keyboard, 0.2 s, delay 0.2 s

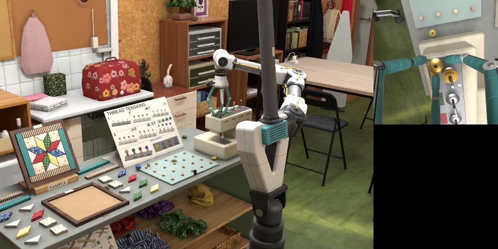R 175 713 2274, 0 100 0, -11 0 99, 37, tips 0 -25 199, 22 12 200, -21 12 199. Base. Camera 1717, 0 32 95, 100 -1 0

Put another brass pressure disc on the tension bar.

> x10 thumb 0 2 0 index -2 -1 0 middle 2 -1 0
